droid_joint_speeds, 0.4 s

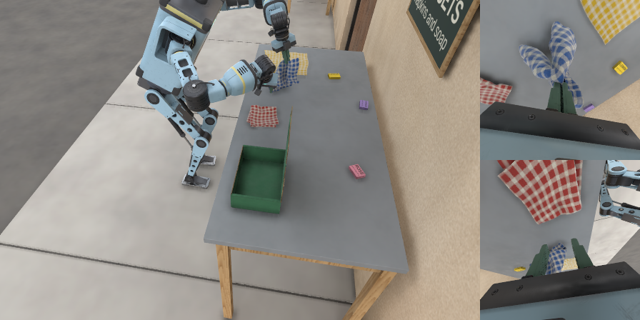R joints 94 65 -61 110 105 -79 -47, 473 -258 133, 1 51 -86, -100 2 0, 44. L joints 129 4 -94 80 85 -85 17, 562 -41 174, 28 1 -96, 82 52 24, 2. Torso joints 386. Base. Camera 554 -1558 973, -11 69 -71, 99 15 0

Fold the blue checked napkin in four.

[0.00, 0.00, 0.00, 0.00, 0.00, 0.00, 0.00, 0.60, 0.02, 0.01, -0.07, -0.03, -0.20, 0.10, -0.67, 0.96, 0.000, 0.000, 0.000, 0.000]
